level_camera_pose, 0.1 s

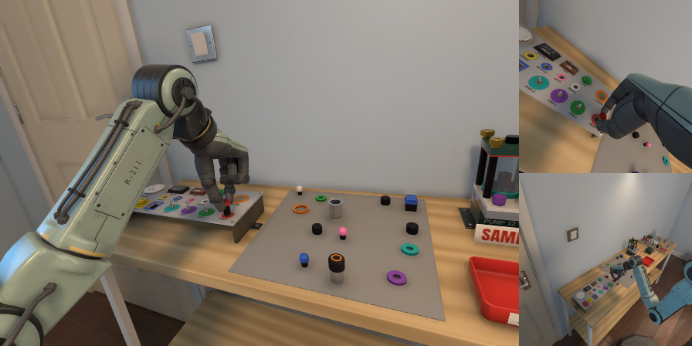R -102 247 525, 0 100 -1, 41 1 91, 6, tips 20 37 148, 21 71 150, 8 54 76, -14 51 68. Camera 333, -4 35 93, 99 12 0
R475562381500600499541501591006t500500500i500500500m500500500r500500500

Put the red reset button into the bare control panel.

R475562382500600498541502591000t501510497i502491497
